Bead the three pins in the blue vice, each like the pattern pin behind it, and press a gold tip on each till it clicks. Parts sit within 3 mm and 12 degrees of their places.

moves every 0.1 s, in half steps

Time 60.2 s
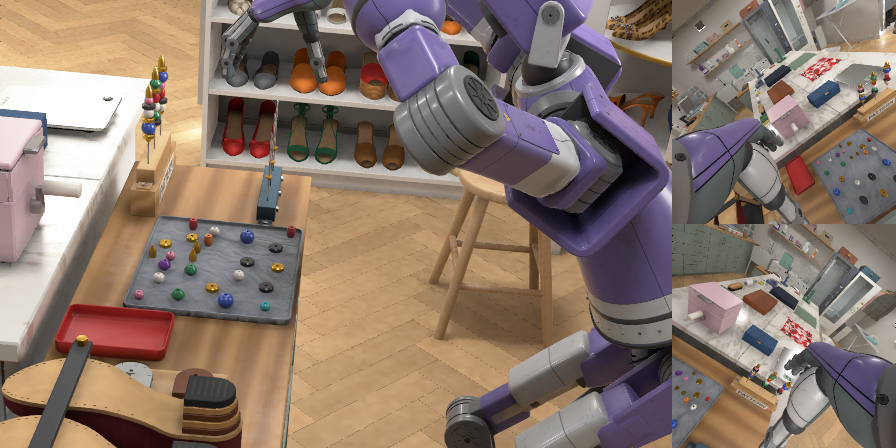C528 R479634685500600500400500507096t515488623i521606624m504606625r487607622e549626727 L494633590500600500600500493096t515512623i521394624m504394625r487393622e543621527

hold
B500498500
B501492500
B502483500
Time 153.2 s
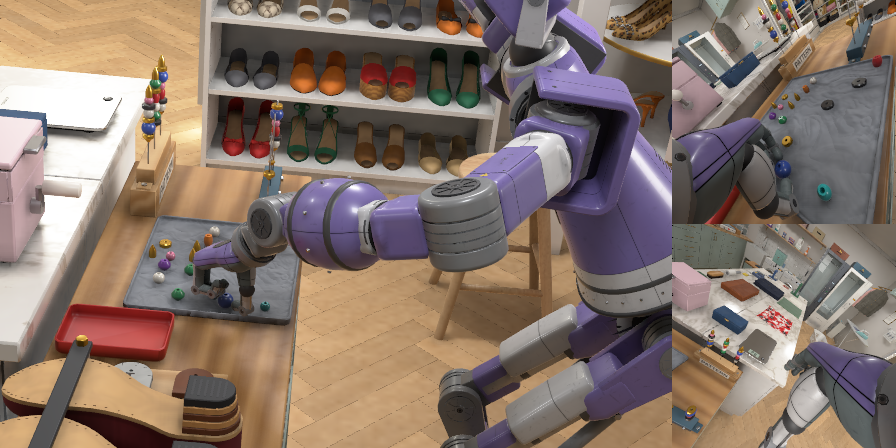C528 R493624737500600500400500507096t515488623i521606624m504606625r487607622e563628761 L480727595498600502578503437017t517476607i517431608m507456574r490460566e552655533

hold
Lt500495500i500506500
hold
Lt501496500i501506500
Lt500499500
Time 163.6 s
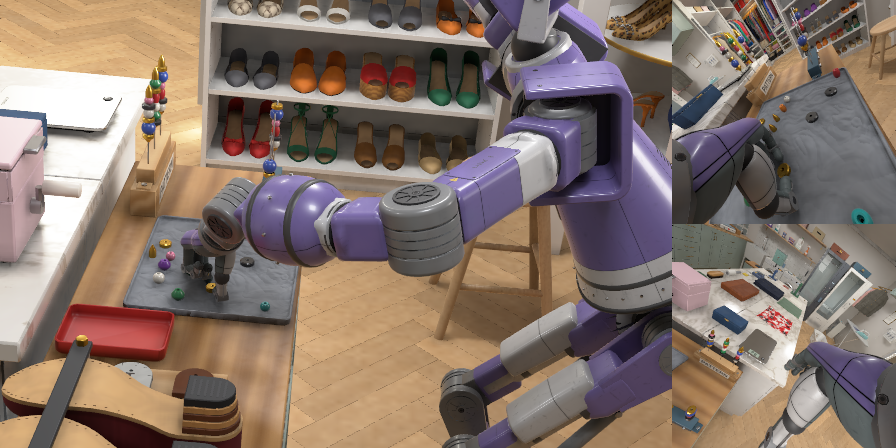C528 R493624737500600500400500507096t515488623i521606624m504606625r487607622e564627761 L475728607498600502544503410013t517473607i518433608m506456574r490460566e542662541

hold
Li500505500
Lt500498500i501505500
Li501505500
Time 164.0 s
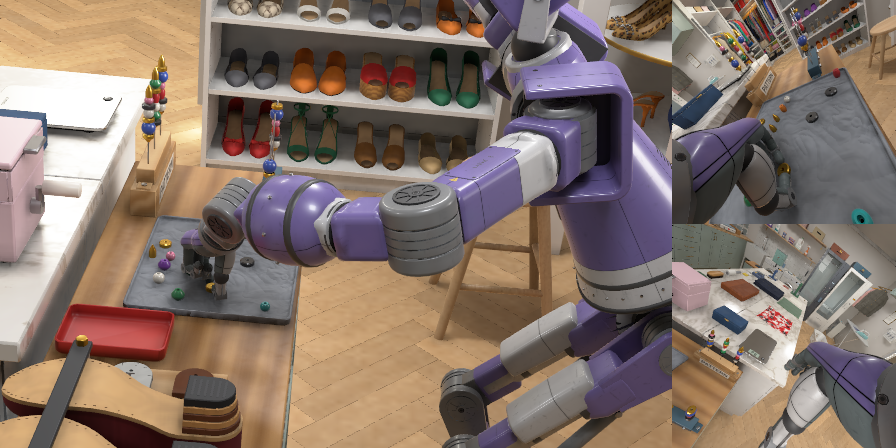C528 R493624737500600500400500507096t515488623i521606624m504606625r487607622e564627761 L475728607498600502544503410006t517469607i518438608m506456574r490460566e542662541

Lt500502499i500501499
Lt500499498i500502498m500500499r500500499
Lt500497498i500502498m500500497r500500497
L500494500t501496499i501504499
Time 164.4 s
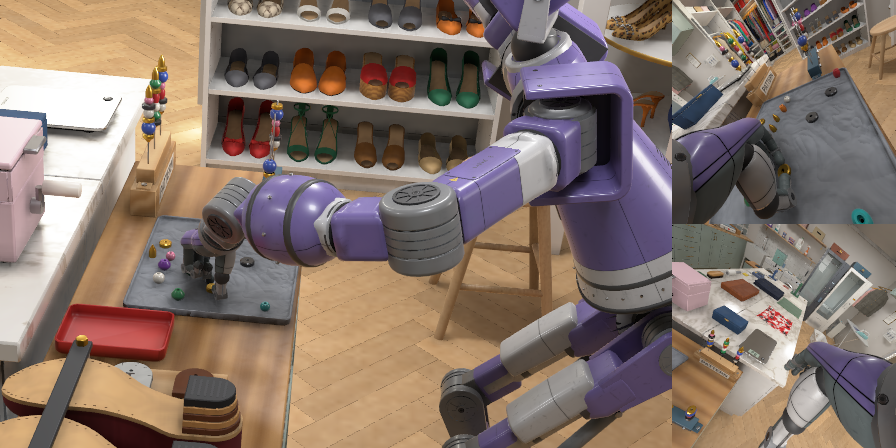C528 R493624737500600500400500507096t515488623i521606624m504606625r487607622e564627761 L475728607498600502544503410006t517469606i518440608m506456573r490460565e542662541

L500482500m500500497r500500497
L501464510i501505498m500500497r500500497
L506448523500498500500t500497498m500500497
L511442545500496500500m500500497r500500497
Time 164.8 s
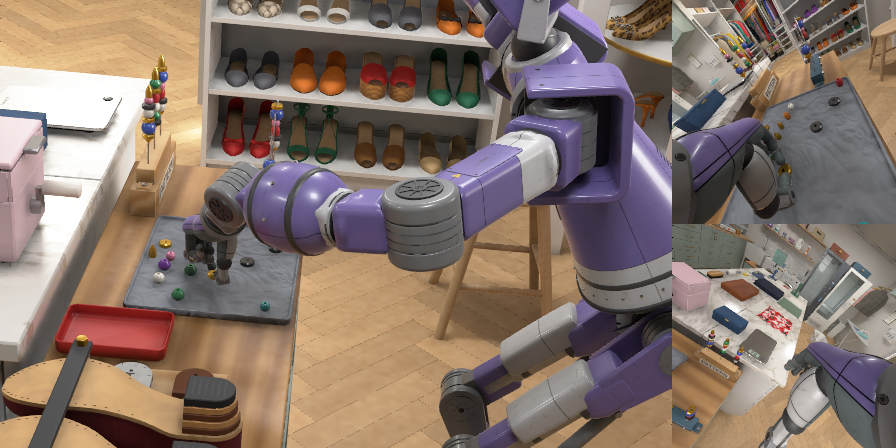C528 R493624737500600500400500507096t515488623i521606624m504606625r487607622e564627761 L475721609498600502545503411006t518469607i518440608m506456569r490460561e542659541

L517442568500492500500e482466513
L521446583501490499500m500500497r500499498
L523450591501490499500
L523454591499488499500
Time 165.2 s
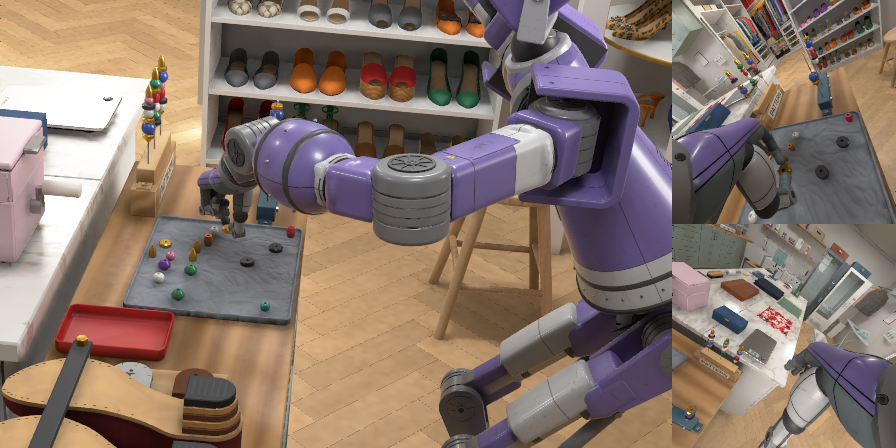C528 R493624737500600500400500507096t515488623i521606624m504606625r487607622e564628761 L479709625498600502550503414006t518469607i518440608m506456565r490459558e537653545

L524454592500488500500m500499499r500499499
L523454591501488499500e463470545
L524454592501486499500e460464557
L524454592500486500500
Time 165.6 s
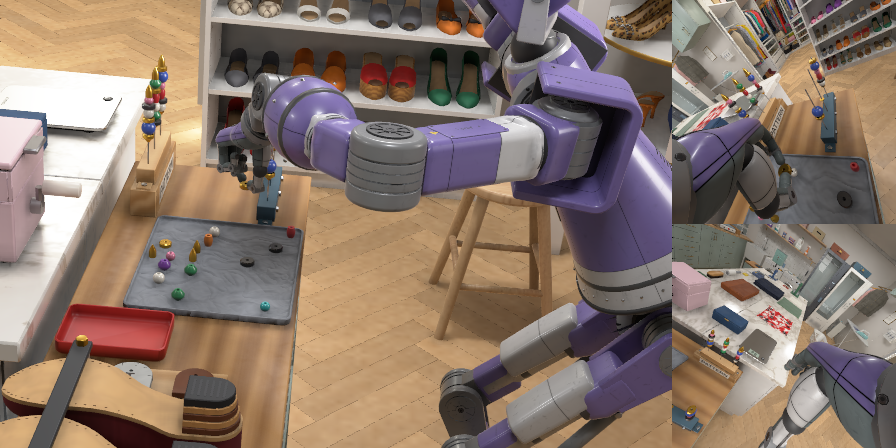C528 R493624737500600500400500507096t515488623i521606624m504606625r487607622e564628761 L484700644499600502558502419006t518469607i518440608m506455564r490458557e529646555

L524454592501488501500
L523456591500488500500
L521454586501490499500e470466575
L521464578501492499500
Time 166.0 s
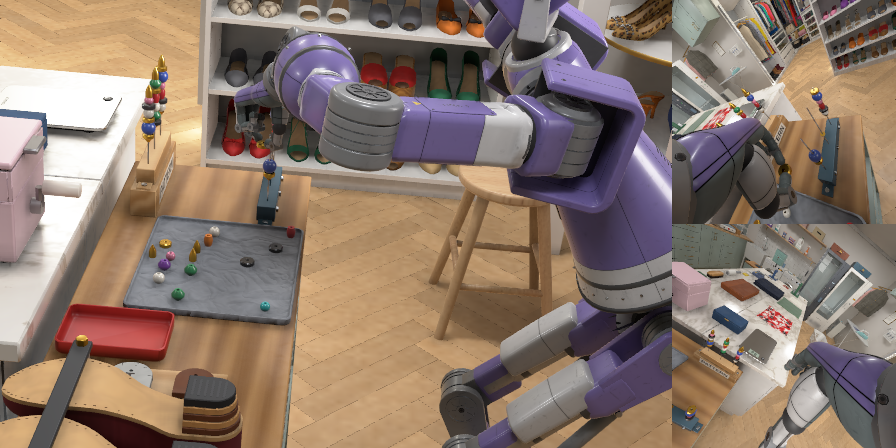C528 R493624737500600500400500507096t515488623i521606624m504606625r487607622e564627762 L489690663499600502565502424006t518469607i518440608m506455564r490458557e521640570

L518474566501494501500
L511488548501496501500
L507504527500498500500
L503512508
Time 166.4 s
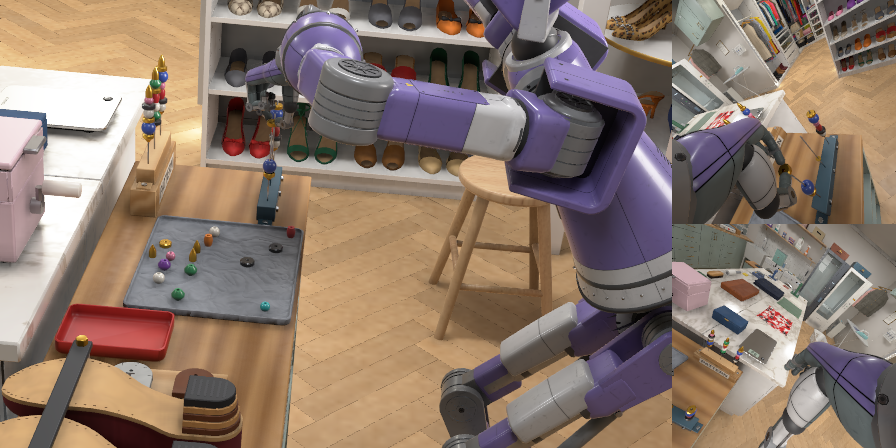C528 R493624737500600500400500507096t515488623i521606624m504606625r487607622e564627762 L492687674498600502567503426006t518469607i518440608m506455564r490458557e518638580

L499510501
L500504500
hold
hold
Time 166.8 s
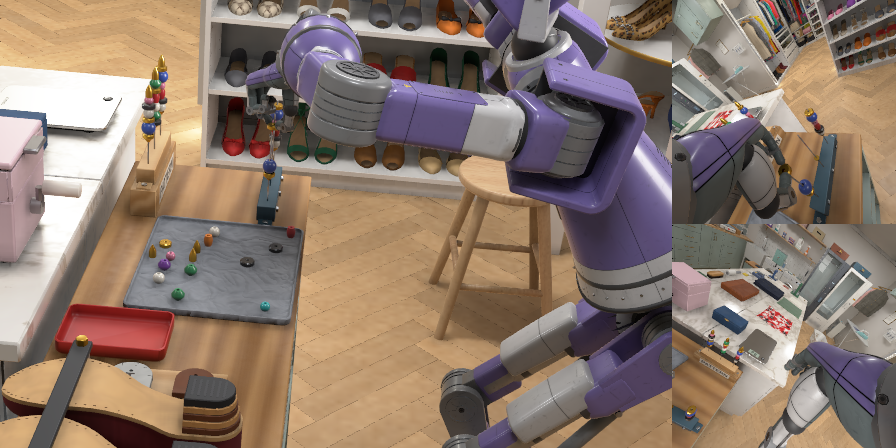C528 R493624737500600500400500507096t515488623i521606624m504606625r487607622e564627762 L492688674498600502567503426006t518469607i518440608m506455564r490458557e518638580

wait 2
L499502499
L497506500
L497508500
L500506500
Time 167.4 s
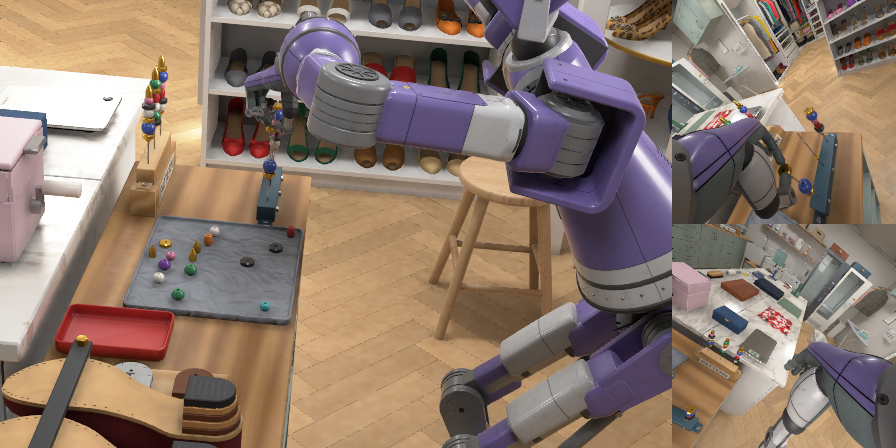C528 R493624737500600500400500507096t515488623i521606624m504606625r487607622e564627762 L491690674498600502567503426006t518469607i518440608m506455564r490458557e518639580

L500506500
L500508500
L500508500
L500508500
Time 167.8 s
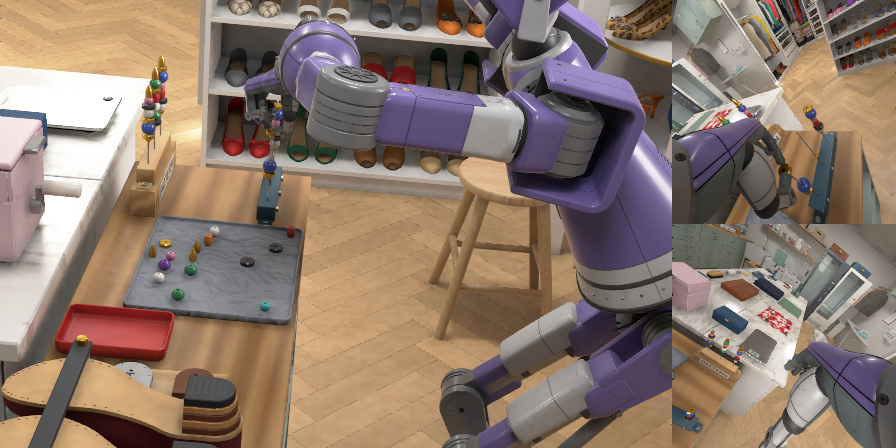C528 R493624737500600500400500507096t515488623i521606624m504606625r487607622e564627762 L491691674498600502567503426006t518469607i518440608m506455564r490458557e518640580

L500508500
L500510500
L500510500
L500510500t499497498
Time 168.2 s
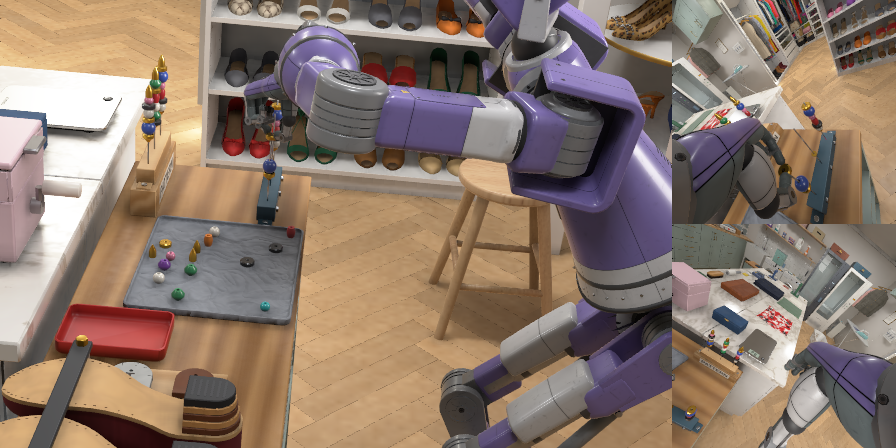C528 R493624737500600500400500507096t515488623i521606624m504606625r487607622e564627762 L491693674498600502567503426006t518469607i518440608m506455564r490458557e518641580

L500510500
L500512500e500498500
L500512500
L500510500
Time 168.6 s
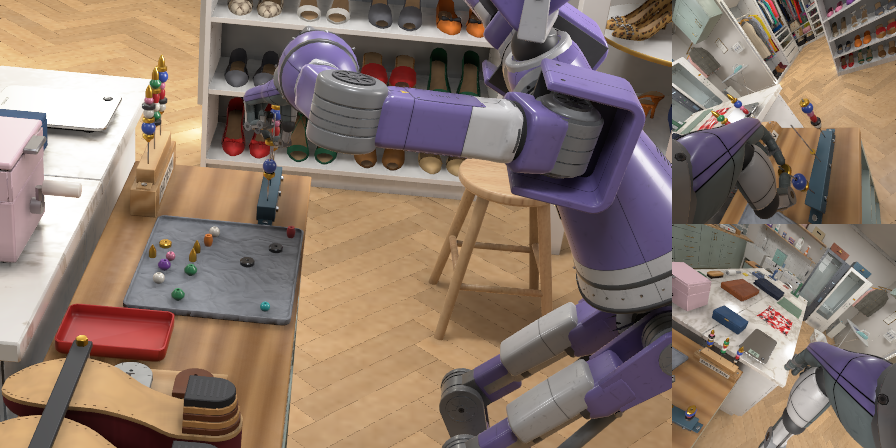C528 R493624737500600500400500507096t515488623i521606624m504606625r487607622e564627762 L491695674498600502567503426006t517469607i518440608m506455564r490458557e518641580

L500510500
L500508500
hold
hold
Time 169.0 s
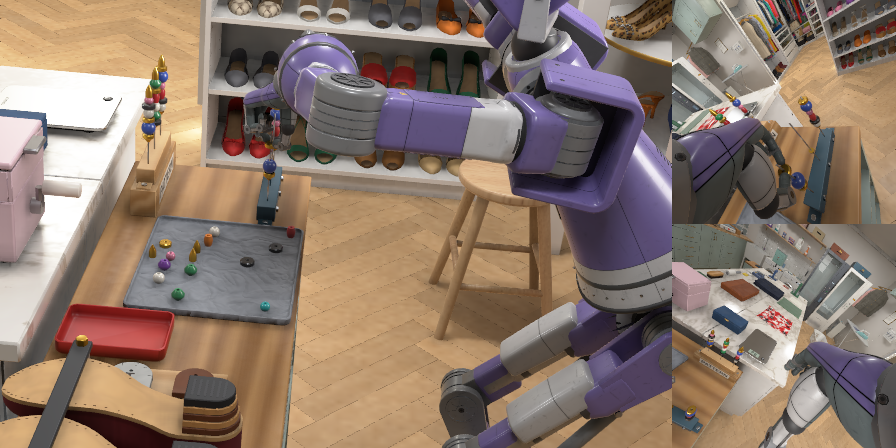C528 R493624737500600500400500507096t515488623i521606624m504606625r487607622e564627762 L491697674498600502567503426006t517469607i518440608m506455564r490458557e517642580

L500498500t499498498i500504498
L500492500t500499499i500501499
L497476494t500501500i500499500
L490468487t500502500i500499500
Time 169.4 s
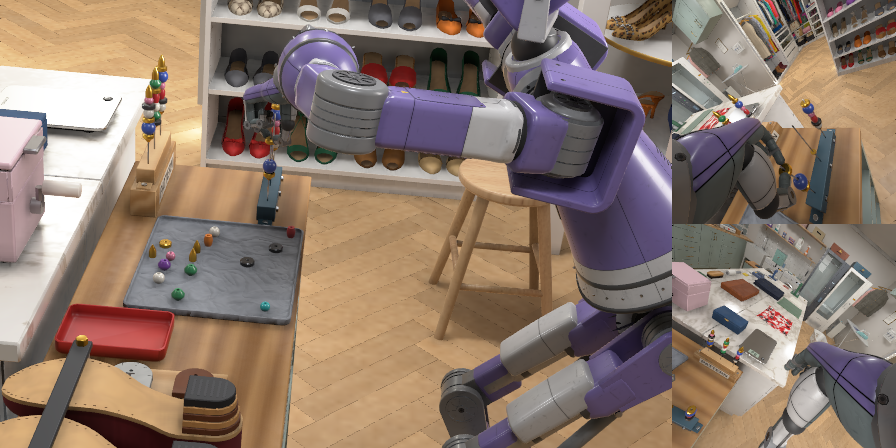C528 R493624737500600500400500507096t515488623i521606624m504606625r487607622e564627762 L491694674498600502567503426007t517469607i518439608m506455564r490458557e518641580

L475494469t500503500i500498500
L460532452t500504500i500494500m500501504r500501504
L453556442i499495500m500501507r500501505
L456562445500502500500t500501500m500501507r500501506e510532465
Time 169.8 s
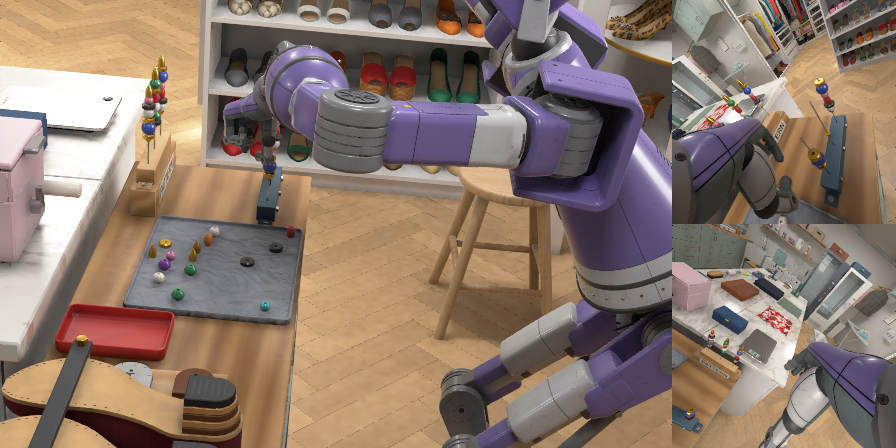C528 R493624736500600500400500507096t515488623i521606624m504606625r487607622e564627762 L483700664498600502567503426013t517473607i518434608m506457570r490459561e519645573

L458564446m500500505r500501505
L458562449500502500500m500500503
L459564451
L463564455m500500501
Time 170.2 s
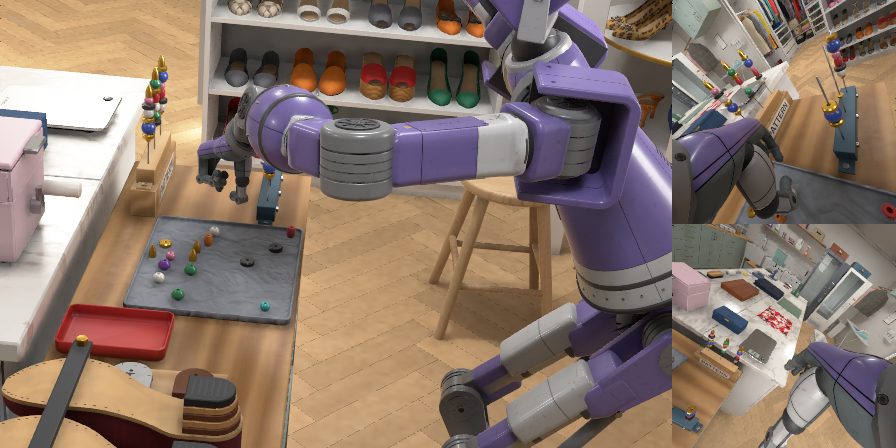C528 R493624737500600500400500507096t515488623i521606624m504606625r487607622e564627761 L474714653499600502566502425013t517473607i517433608m506457574r490460565e522652567

L475554469
L486540483
L494528492e501508499
L497516497
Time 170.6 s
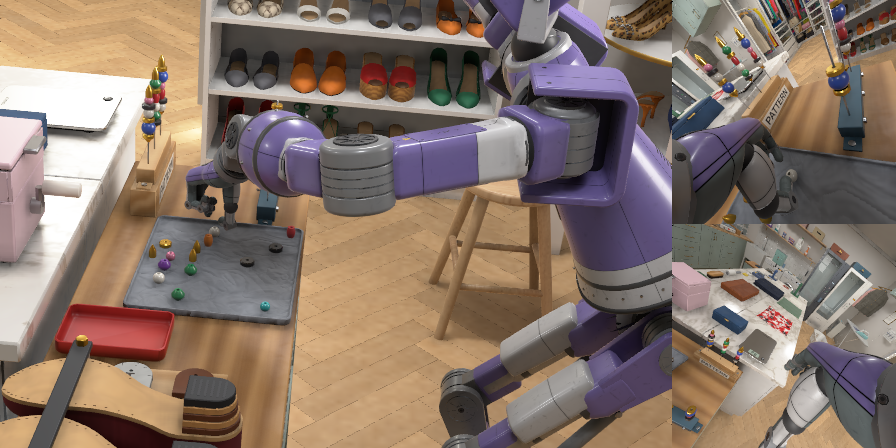C528 R493624737500600500400500507096t515488623i521606624m504606625r487607622e564627761 L471722649499600502566502425013t517473607i517433608m506457574r490460566e522657566

L500506500
hold
hold
hold
L500508503500502500500
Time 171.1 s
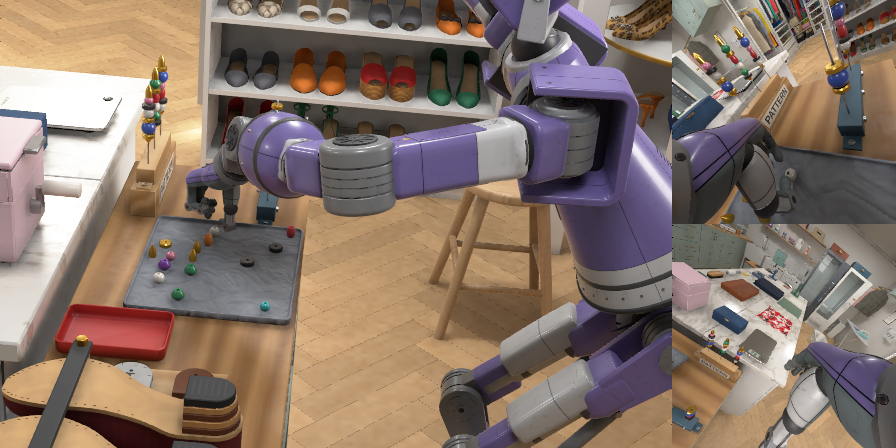C528 R493624737500600500400500507096t515488623i521606624m504606625r487607622e564627761 L471722649498600502566503425013t517473607i517433608m506457574r490460566e522657566

L500516503
L501520501
L500520500
L500516500
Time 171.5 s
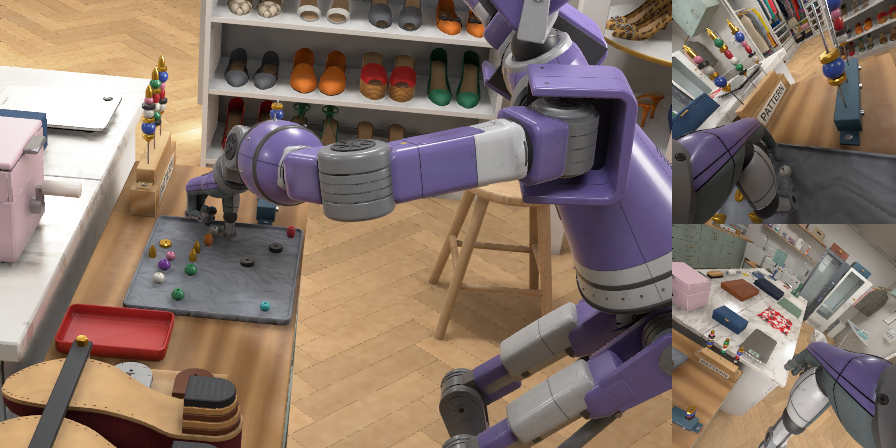C528 R493624737500600500400500507096t515488623i521606624m504606625r487607622e564627761 L471726650499600502565502424013t517473607i517433608m506457574r490460566e522659567

L500512500
L500506500
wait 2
Lt500497500i500503500
Lt500495500i501506500
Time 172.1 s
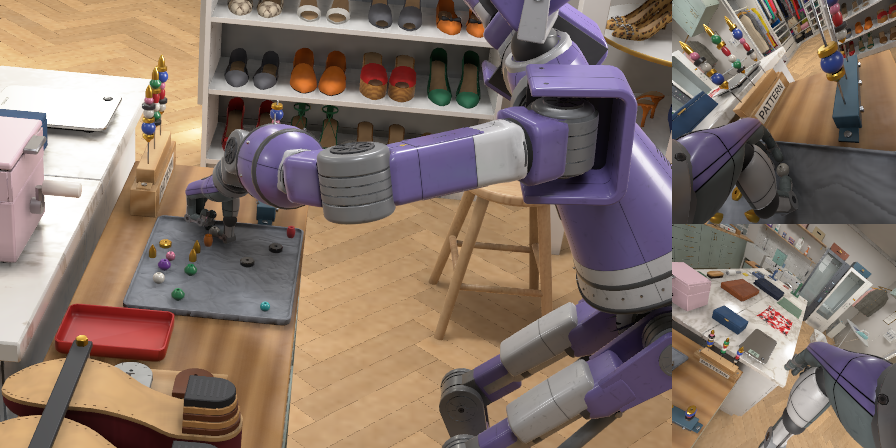C528 R493624737500600500400500507096t515488623i521606624m504606625r487607622e564627761 L471728650499600502565502424012t517472607i517434608m506457574r490460566e522660567

hold
Li501506500
Li500506500
Lt500503499i500501499
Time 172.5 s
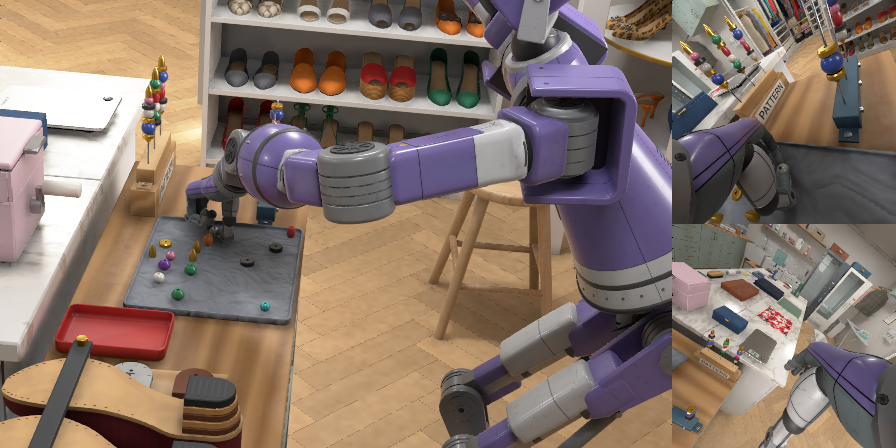C528 R493624737500600500400500507096t515488623i521606624m504606625r487607622e564627761 L471727650499600502565503424005t517468607i518440609m506457574r490460566e522660567

Lt500499498i500502497m500500499r500500499
Lm500500497r500500497
Lt501496499i501503499
L500488500m500500497r500500497
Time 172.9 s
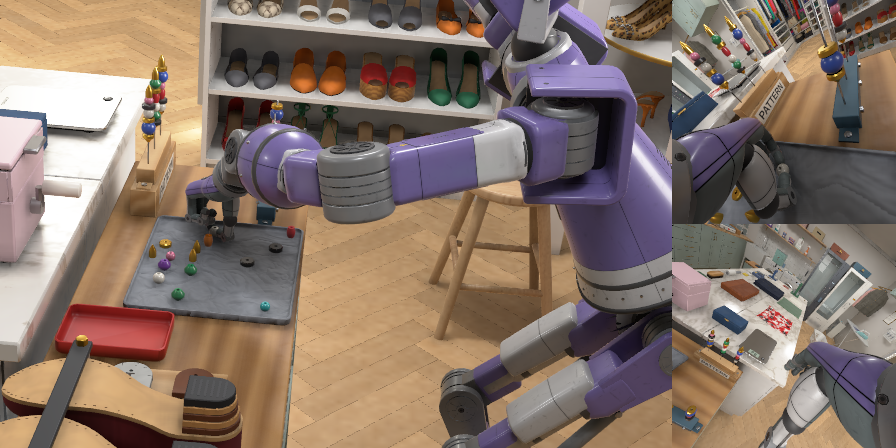C528 R493624737500600500400500507096t515488623i521606624m504606625r487607622e564627761 L471728650499600502565502424005t518468606i518440607m506457571r490460563e522660567

L501472501t500499500i500503500m500500497r500500497
L506450508m500500497r500499498
L516436518e499464499
L530422535e494454508
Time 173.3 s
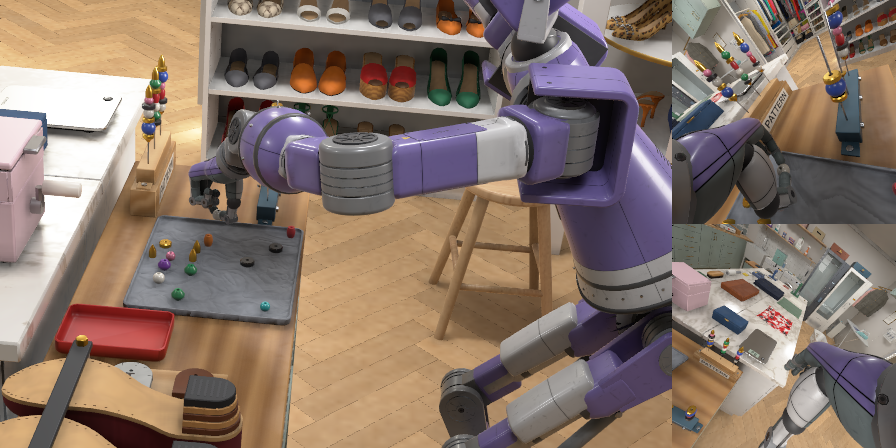C528 R493624737500600500400500507096t515488623i521606624m504606625r487607622e564627761 L473718652498600502565503424004t518468606i518440609m506457568r490459560e522655566

L541416549500498500500e490454521
L547416558e490452527
L548416559500498500500
L545422557500498500500i501503498
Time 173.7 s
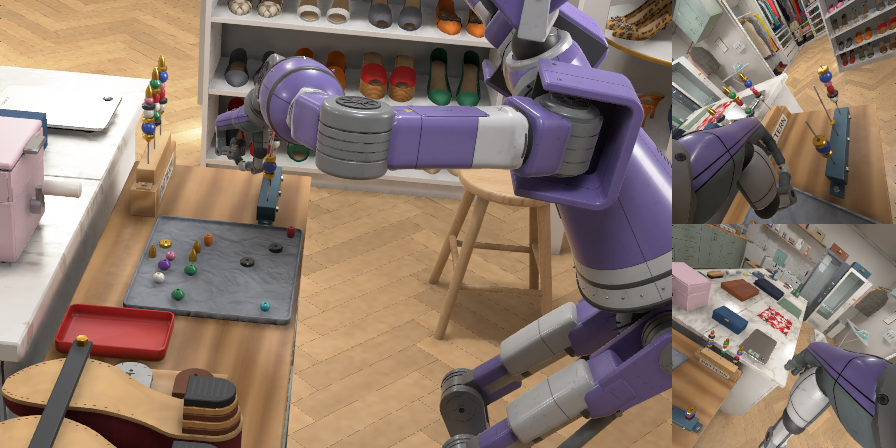C528 R493624737500600500400500507096t515488623i521606624m504606625r487607622e564627762 L482700663498600502566503425004t518468606i518440609m506457568r490459560e520645571

L544428552t499497499i501505498r500499499
L538442544500498500500m500499499
L531460537m500499498r500499499
L518484524t500498499
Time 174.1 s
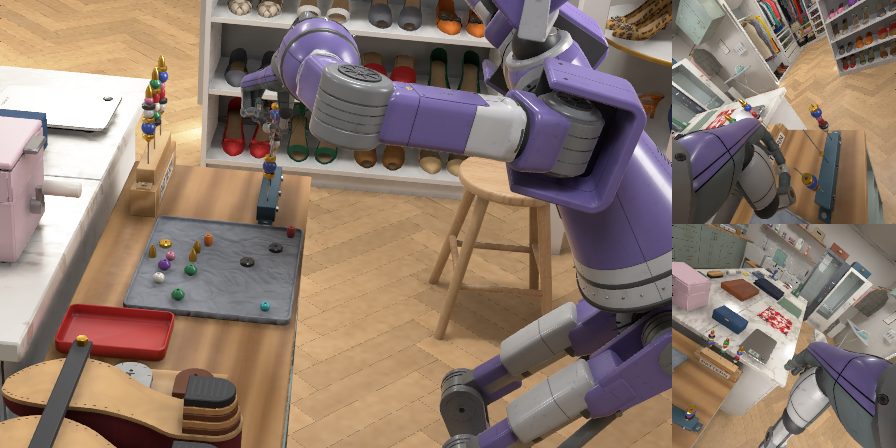C528 R493624737500600500400500507096t515488623i521606624m504606625r487607622e564627762 L490688673498600502567503426005t517468607i518440609m506456567r490458559e519638578

L510500513m500501500
L503508503m500500501r500501501
L500506500
Lm500500501
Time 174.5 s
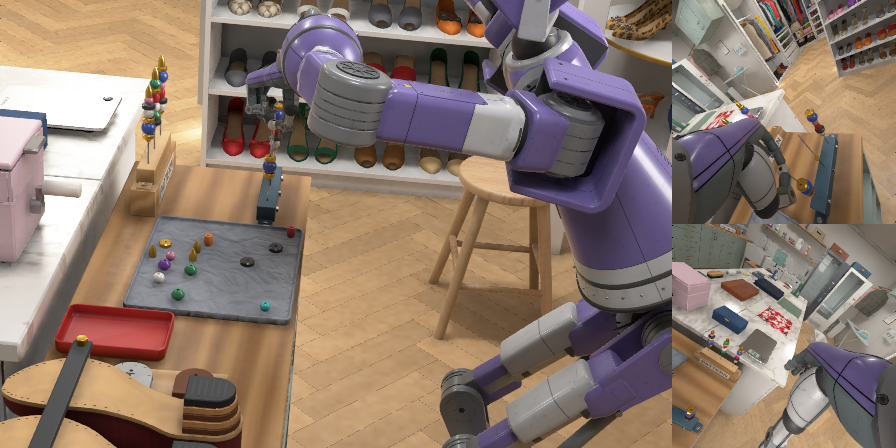C528 R493624737500600500400500507096t515488623i521606624m504606625r487607622e564627762 L492688674498600502567503426004t518468607i518441609m506456567r490459560e518638580

hold
hold
L499502501
L499504501
L497506500
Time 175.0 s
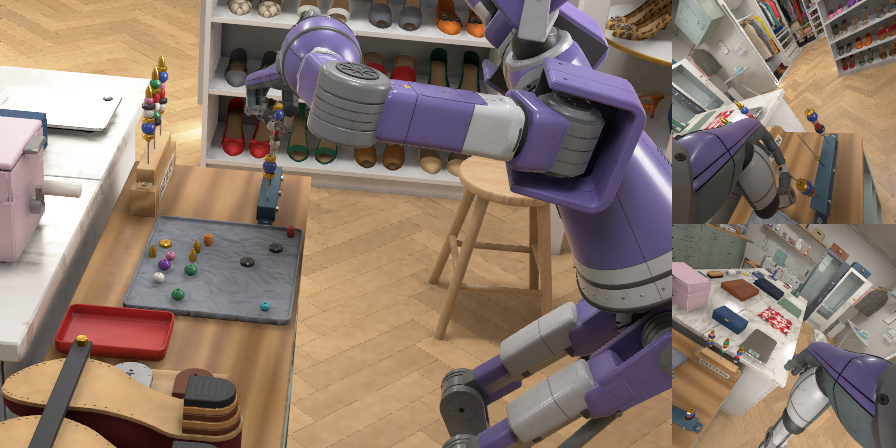C528 R493624737500600500400500507096t515488623i521606624m504606625r487607622e564627762 L491689674498600502567503426004t518468607i518441609m506456567r490459560e518639580

L497506500
L500508500
L500508500
L500508500
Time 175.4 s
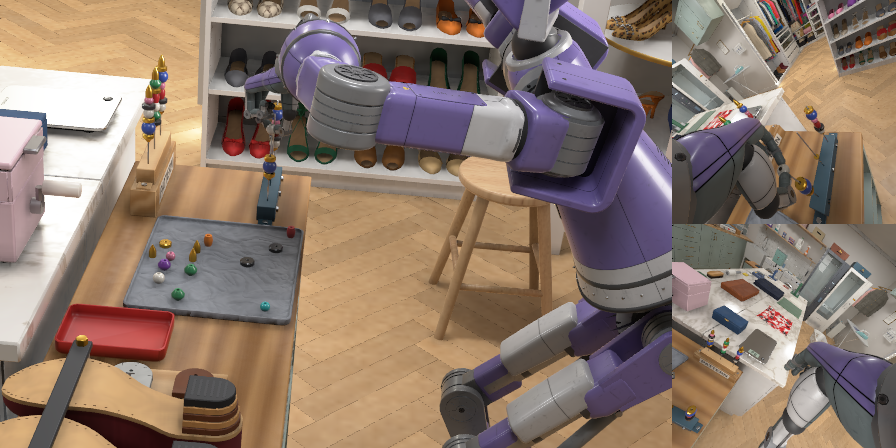C528 R493624737500600500400500507096t515488623i521606624m504606625r487607622e564627762 L491690674498600502567503426004t518468607i518441609m506456567r490459560e518639580

L500506500
L500508500e501496501
L500510500
L500510500
